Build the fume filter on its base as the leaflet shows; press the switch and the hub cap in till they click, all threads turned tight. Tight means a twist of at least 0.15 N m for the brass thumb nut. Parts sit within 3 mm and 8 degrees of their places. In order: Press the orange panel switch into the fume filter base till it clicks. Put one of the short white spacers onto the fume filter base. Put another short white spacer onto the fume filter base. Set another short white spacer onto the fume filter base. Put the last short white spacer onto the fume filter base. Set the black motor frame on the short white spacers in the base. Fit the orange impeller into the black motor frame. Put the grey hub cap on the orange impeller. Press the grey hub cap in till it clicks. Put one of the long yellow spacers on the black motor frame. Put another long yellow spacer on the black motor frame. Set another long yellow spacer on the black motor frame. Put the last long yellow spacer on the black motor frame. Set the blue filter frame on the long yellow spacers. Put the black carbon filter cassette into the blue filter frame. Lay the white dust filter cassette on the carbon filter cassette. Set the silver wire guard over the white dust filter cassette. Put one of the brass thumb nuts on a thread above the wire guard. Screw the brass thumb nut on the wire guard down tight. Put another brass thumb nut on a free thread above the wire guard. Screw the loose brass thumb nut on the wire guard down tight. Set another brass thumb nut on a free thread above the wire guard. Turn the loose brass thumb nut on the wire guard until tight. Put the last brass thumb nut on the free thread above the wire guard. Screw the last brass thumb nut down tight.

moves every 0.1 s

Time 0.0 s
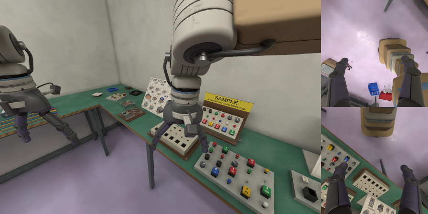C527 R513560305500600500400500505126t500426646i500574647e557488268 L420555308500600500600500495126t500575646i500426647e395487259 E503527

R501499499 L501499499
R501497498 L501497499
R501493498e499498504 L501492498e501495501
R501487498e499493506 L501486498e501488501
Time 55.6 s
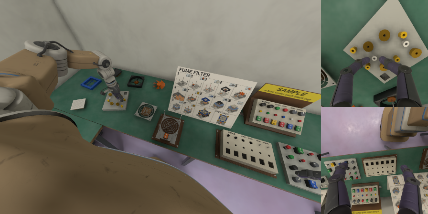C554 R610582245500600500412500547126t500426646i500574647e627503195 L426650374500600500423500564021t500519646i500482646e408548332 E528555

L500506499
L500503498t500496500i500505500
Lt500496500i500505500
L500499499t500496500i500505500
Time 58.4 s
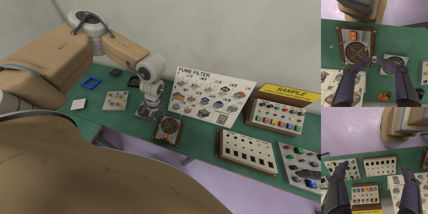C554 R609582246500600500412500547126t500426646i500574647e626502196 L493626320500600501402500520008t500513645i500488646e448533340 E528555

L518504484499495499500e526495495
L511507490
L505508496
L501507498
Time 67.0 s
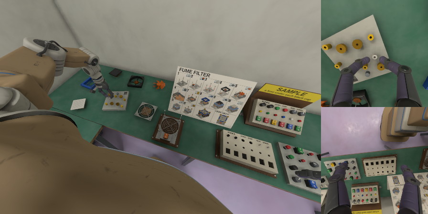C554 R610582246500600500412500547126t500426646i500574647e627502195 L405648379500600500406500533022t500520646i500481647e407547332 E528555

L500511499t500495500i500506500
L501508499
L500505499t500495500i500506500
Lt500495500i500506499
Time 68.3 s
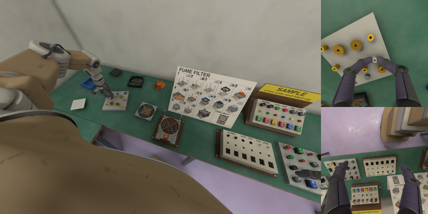C554 R610582245500600500412500547126t500426646i500574647e627502195 L406650379500600500406500534010t500514646i500488647e408548332 E528555

L517476488
L530476481500501500500
L542479474500502500500t500495498i500508497
L552483468500502500500t500494497i500510496
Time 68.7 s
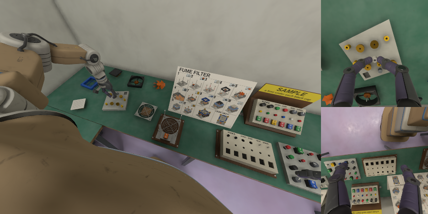C554 R610582245500600500412500547126t500426646i500574647e627502195 L417641372500600501406500535009t500514646i500488647e400541329 E528555

L557486465500502500500t500493497i500512495e504492504
L559488463499503500500t500492497i500513495
L561489462499503500500t500491497i500515494
L560490463499503499500t500490496i500516493
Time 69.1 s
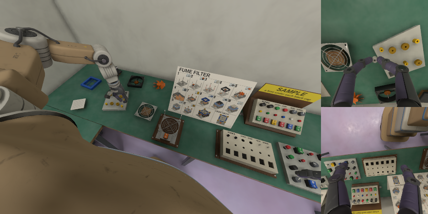C554 R610582246500600500412500547126t500426646i500574647e627502196 L441636358499600501407499538008t500514646i500489646e403539331 E528555

L560491462499503499500t500491496i500513494
L560491462t500490496i500514494e541500517
L560490462499502500500t500491496i500513494e549498517
L559489464499503500500t500493497i500511495e553499514
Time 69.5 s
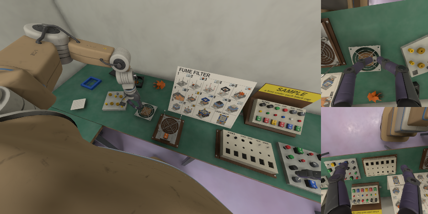C554 R610582246500600500412500547126t500426646i500574647e627502196 L462633345500600501409499541008t500513646i500489646e418539337 E528555

L560490463i500510496e561493511
L559490464500502499500t500496499i500507498e565489506
L560490463500502499500e568487500
L559489463499503500500e568489493
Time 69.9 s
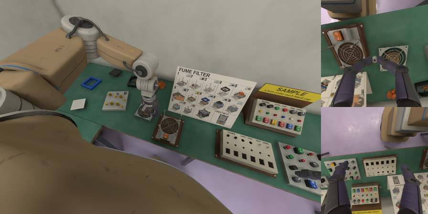C554 R609582245500600500412500547126t500426646i500574647e626502195 L490629328500600501410500544009t500514646i500488647e444535340 E528555

L556490465t500495498i500507497e564493488
L553492467500502500500e558497484
L548494470500502499500e551499479
L539497474500502499500e542496480
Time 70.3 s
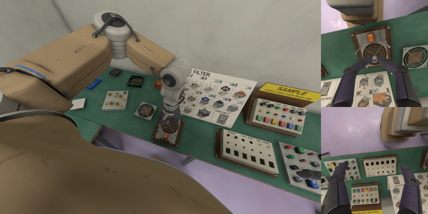C554 R609581245500600500412500547126t500426646i500574647e626502195 L510625316499600501412499547009t500514646i500488647e469532333 E528555

L531500480e534494480
L520506487500501499500
L512508492500501499500
L505508496
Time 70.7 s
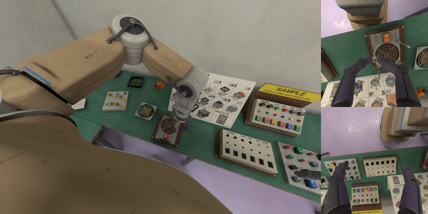C554 R609582246500600500412500547126t500426646i500574647e626502196 L522628308499600501413499549009t500514646i500488647e479533327 E528555

L501506498
L499503499
hold
hold
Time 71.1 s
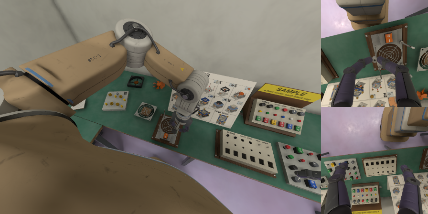C554 R609582246500600500412500547126t500426646i500574647e626502196 L523630308500600500413500549009t500514646i500488647e480534327 E528555

hold
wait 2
L497499501
hold
hold
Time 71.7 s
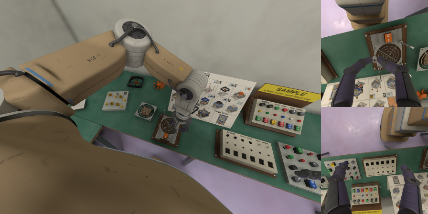C554 R609582246500600500412500547126t500426646i500574647e626502196 L522631308500600500413500549009t500514646i500488647e480534327 E528555

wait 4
L498500499
L497502498
L497504498499500500500
L497504499
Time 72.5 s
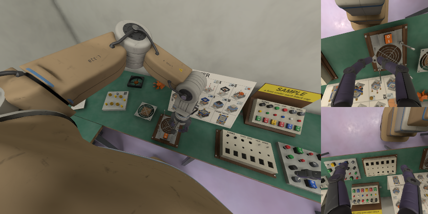C554 R609582246500600500412500547126t500426646i500574647e626502196 L522632308500600500413500549009t500514646i500488647e480535327 E528555

L498504499
L498505499
L499505499
L499504500
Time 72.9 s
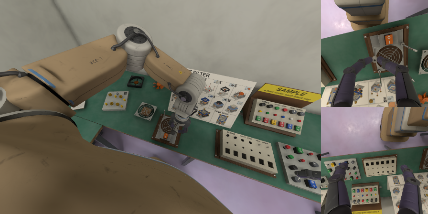C554 R609582246500600500412500547126t500426646i500574647e626502196 L522634308500600499413500549009t500514646i500488647e480537327 E528555

L499503500
hold
hold
hold
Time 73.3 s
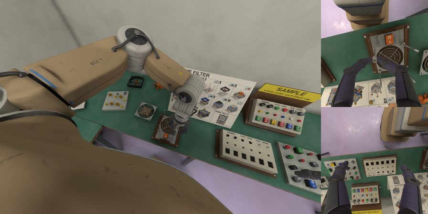C554 R609582246500600500412500547126t500426646i500574647e626502196 L522635308500600500413500549009t500514646i500488647e480538327 E528555

L498511499
L498523499
L498532499
L499533500t500496498i500505498
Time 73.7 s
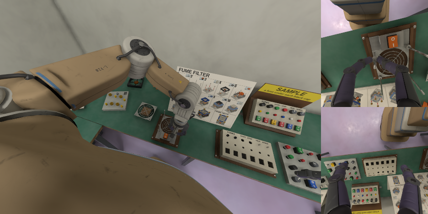C554 R609582246500600500412500547126t500426646i500574647e626502196 L522645308499600499413500549009t500514646i500488647e481544326 E528555

L499528500t500499499i500502499
L499521499t500501500i500499500
L498510500t500503500i500497500
L498503499t500505500i500495500
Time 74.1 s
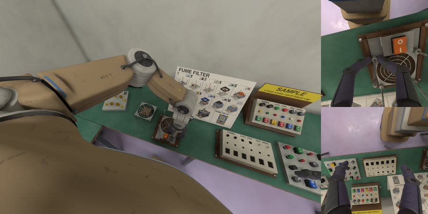C554 R609582246500600500412500547126t500426646i500574647e626502196 L522653308500600500413500549014t500516646i500486647e481551324 E528555

Lt500505500i500494500
Lt500502500i500496500
L499497500
L499492500
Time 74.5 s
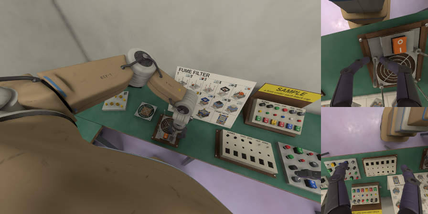C554 R609582246500600500412500547126t500426646i500574647e626502196 L522653308500600500413500549022t500519646i500481647e481551324 E528555

L498485500
L497473500e500479505
L496463500t500506501i500494500
L490456502t500518501i500482500
